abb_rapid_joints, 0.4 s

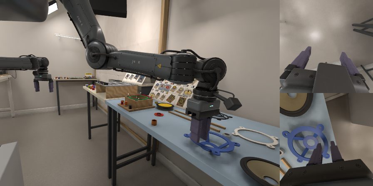R joints -10 22 114 65 -24 -89 -117, -131 -739 854, 0 0 -100, -48 88 0, 28. L joints 0 1 -11 99 4 -99 7, 428 180 874, 0 0 -100, 0 -100 0, 94. Torso joints 553. Camera -510 -545 1055, 98 0 -18, 1 -100 4
T_ROB_R: MoveAbsJ [-10.0,22.2,114.5,64.8,-24.3,-89.2,-116.7], vmax, fine, tool0;
T_ROB_R: g_MoveTo 27.8;
T_ROB_L: MoveAbsJ [0.3,0.5,-11.0,98.8,3.8,-99.0,7.2], vmax, fine, tool0;
T_ROB_L: g_MoveTo 94.0;
Set_torso [553.5];

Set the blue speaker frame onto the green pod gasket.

T_ROB_R: MoveAbsJ [-11.1,22.5,113.4,61.1,-23.7,-85.9,-116.5], vmax, fine, tool0;
